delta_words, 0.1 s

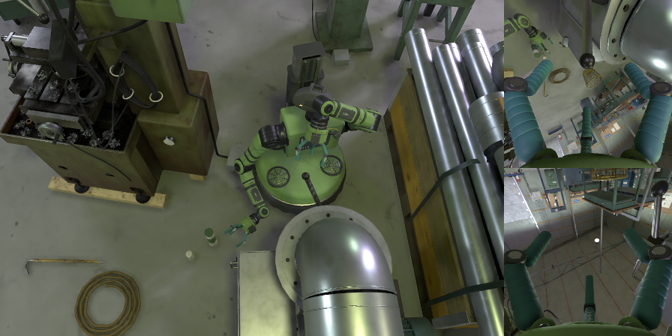R -177 1939 572, -77 -5 -64, 54 47 -70, 102. L 187 1330 706, -17 81 -56, 74 -27 -62, 102. Camera 2234, -3 89 45, 100 3 0

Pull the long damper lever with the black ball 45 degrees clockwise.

R right 0 tipaway 0 L up 3 away 2 tipaway 0
